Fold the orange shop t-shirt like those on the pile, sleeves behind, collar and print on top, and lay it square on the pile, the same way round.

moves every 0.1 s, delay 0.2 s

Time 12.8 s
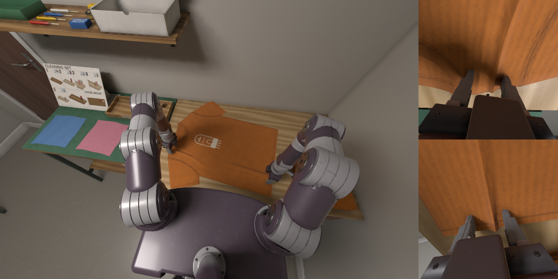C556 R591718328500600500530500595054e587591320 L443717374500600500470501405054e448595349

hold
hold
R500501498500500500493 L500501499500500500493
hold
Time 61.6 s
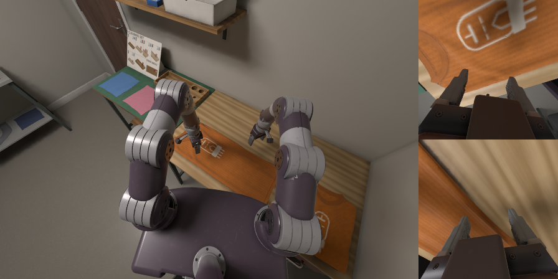C557 R572698378501600500592499539076e565586334 L484698365499600500541500409076e479576339

R479500500500519500500 L518500480500490499500
R479500500500519500500 L517501480499490499500
R479500500500519500500 L518500481500489500500
R479500500500519500500 L518500480500489500500
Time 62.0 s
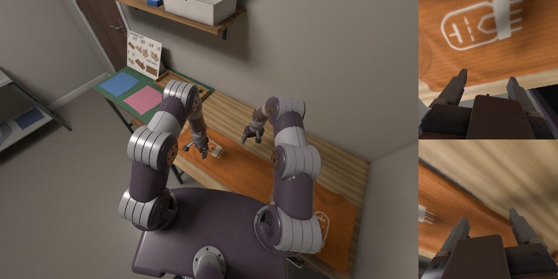C557 R563698378500600500599500512078e559586334 L492698357500600500554500416079e486575335

R479500500500519500500 L518501480500490500500
R479501500500519500500 L517503480500490499500
R480504500500520500500 L516505481500490499500
R479508500500520500500 L516507482500490500500
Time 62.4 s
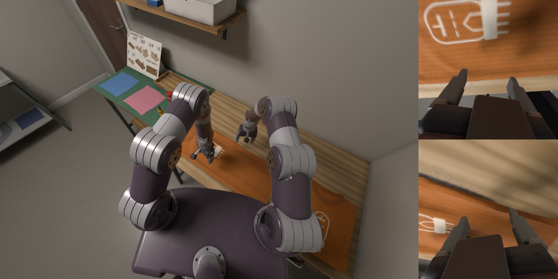C557 R554699378500600500599499484078e553587335 L500699350499600500566501425079e493575331

R480511500500519500500 L516510482500491500500
R480511501501518500500 L515511483500492500500
R483510500501515500500 L512510485500492500500
R486508500500512501500 L510508488500494499500
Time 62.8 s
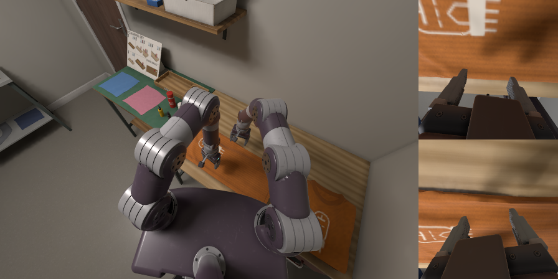C557 R546703379501600499590499457078e548591336 L507703342500600500576501435079e500578328

R491505499500508501500 L507506491500496499500
R494503500500505500500 L504503494500498500500
L502501498500499500500
R499500499501501500500 L500500499
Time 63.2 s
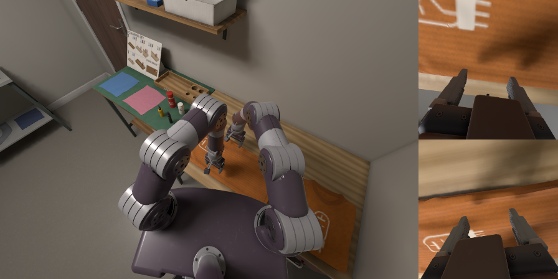C557 R541706379500600500582500443078e545594336 L511706338500600500581500441079e503580327

hold
R500499499500500500500
hold
hold
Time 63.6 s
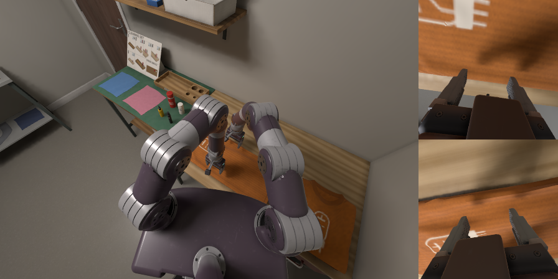C557 R540706379500600500581500442078e545594336 L511706338500600500581500442079e503581327

R500501499 L500501499
R500504499 L500504499
R499509499 L500509499
R499513500 L500514499
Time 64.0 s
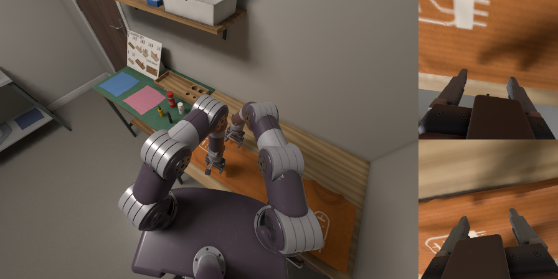C557 R540707379500600500581500442078e545595336 L511707338500600500581500442079e504581327

R499515501 L500516500
R500515500 L500516500
R500513500 L500513499
R500511499 L499510499
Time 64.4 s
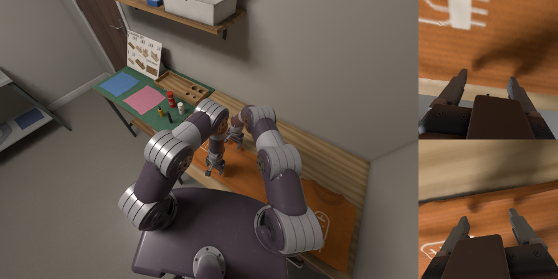C557 R540713379500600500581500442078e545601337 L511713338500600500581500442079e505588329

R499509499 L499508499
R499507499 L500506499
R499505499 L500504499
R500503499 L500502500
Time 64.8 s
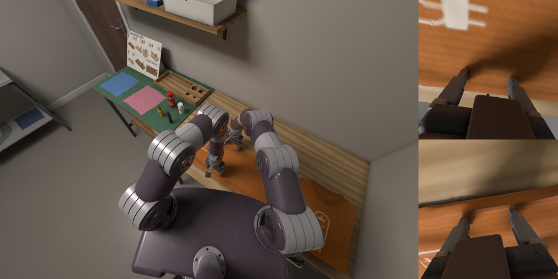C557 R540718379500600500581500442078e545605337 L511717338500600500581500442079e505591329

R500502499
hold
hold
hold
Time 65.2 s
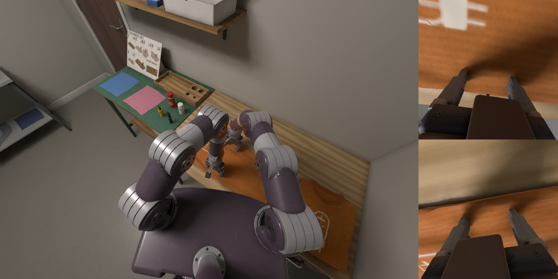C556 R540719380500600500581500442078e545606337 L511718338500600500581500442079e505592330

hold
hold
R500501499 L500501499
R500502499500500500492 L500502499500500500492
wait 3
R500501498500500500490 L499502499500500500490
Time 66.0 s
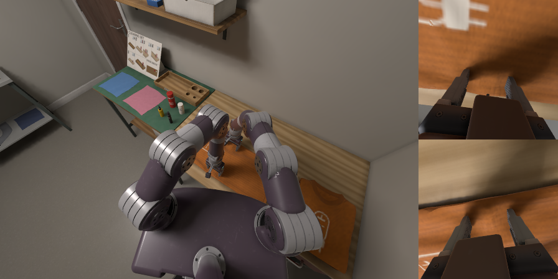C556 R540719380500600500581500442071e545606338 L511719339500600500581500442071e505592330

hold
hold
hold
R500502498500500500492 L499501499500500500491
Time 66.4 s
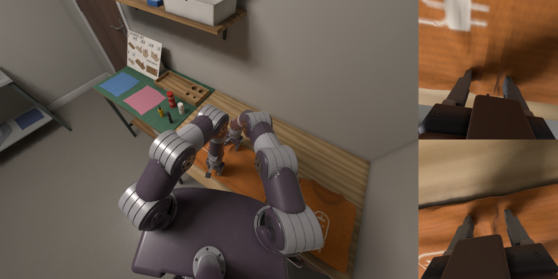C556 R540719380500600500581500442061e545606338 L511719339500600500581500442062e505592330

hold
hold
hold
R500501499499500500490 L500502499500500500490
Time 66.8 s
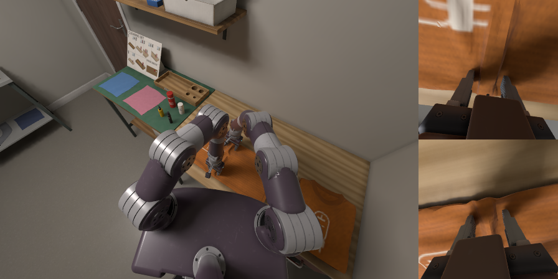C556 R540719380500600501581501442054e545606338 L511719339500600500581500442053e505592330

hold
hold
hold
R500502498500500500490 L499501499500500500492
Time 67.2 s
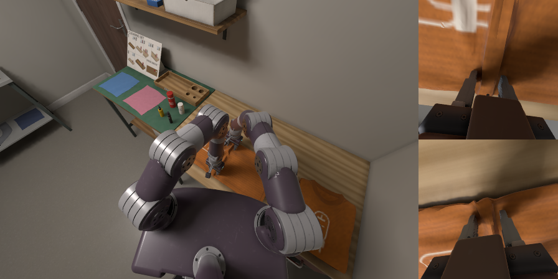C556 R540719380500600500581500442044e545606338 L511719339500600500581500442044e505592330

hold
hold
hold
R500501498500500500492 L499502499500500500490
hold
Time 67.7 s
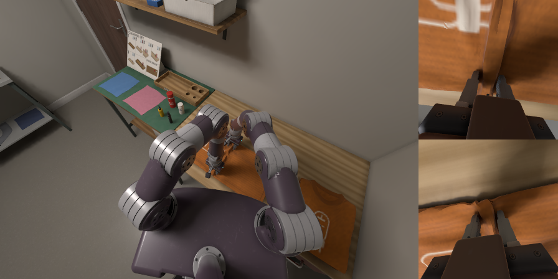C556 R540719380500600500581500442035e545606338 L511718339500600500581500442036e505592330

hold
hold
R500502499500500500490 L500502499500500500490
hold
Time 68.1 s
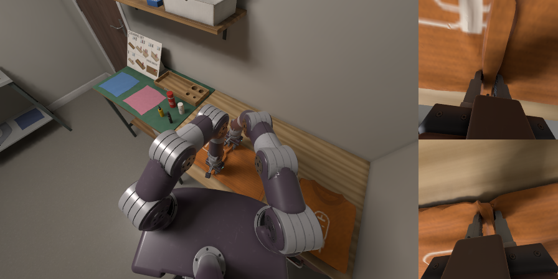C556 R540719380500600500581500442027e545606338 L511718339500600501581500442027e505592330

hold
L499502499
R500501498499500500491 L499502499499500501491
hold
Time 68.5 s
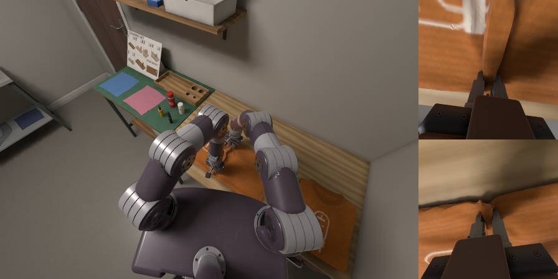C556 R540719380500600501581501442018e545606338 L511718339501600501581500442019e505592330

L499502498500500500500
hold
R500502498500500500495 L499502498500500500494
R500502498500500500495
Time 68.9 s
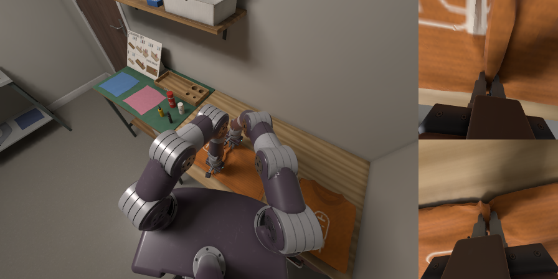C556 R540719380500600500581500442011e545606338 L511718339500600500581500442013e505592330

L500502498500500500495
L499502498500500500495
L499502498500500501495
hold
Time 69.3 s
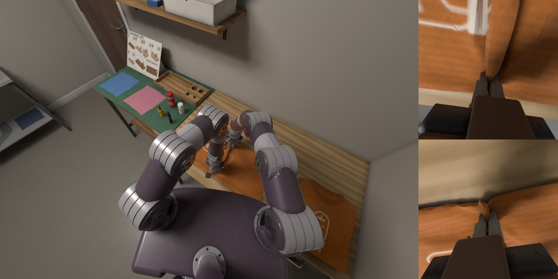C556 R540719380500600500581500442008e545606338 L511718339501600501582500442010e505592330

hold
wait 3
R500500499 L499500498
R500495499e499496501 L499496498e501496502
R500488498e499488501 L499489499e502489502
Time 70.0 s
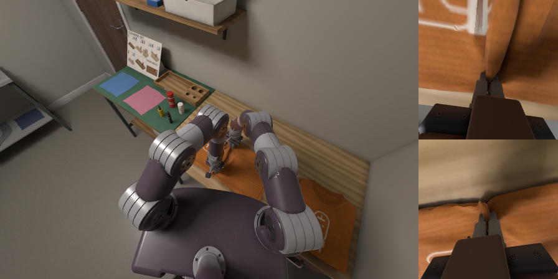C556 R540719380500600500581500442008e545606338 L511718339500600500581500442009e505592330

R500480499e500481501 L500480499500500500500e501481501
R500474499e500477500 L499475498e500476500
R500469499e500472500 L499470498e500471500
R500469498e500472500 L499470499e500471500
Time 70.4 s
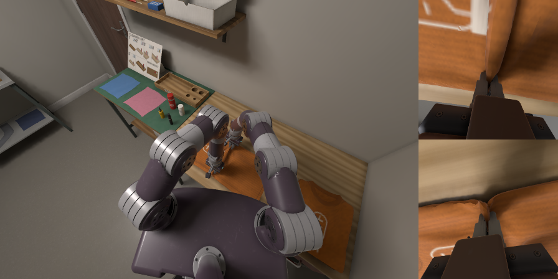C557 R540720379500600500581500442008e545605337 L511719338500600500582500442009e505591329

R499472499e499474500 L500472499e500473500
R500477499e499479500 L500476499e500477500
R500478499e500481500 L500478499e500479500
R500479499e500481500 L500480499e500481501
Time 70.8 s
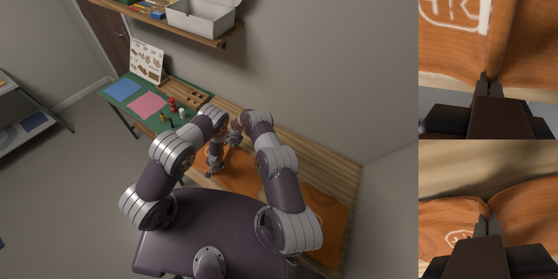C557 R540718380500600500581500442008e545603337 L511717338500600500582500442009e505590329

R499478499e499481500 L499479499e500480501
R500479499e499481500 L499479499e500480501
R500479499e500482500 L500479499e500480501
R500480499e500482500 L500480499e500481500
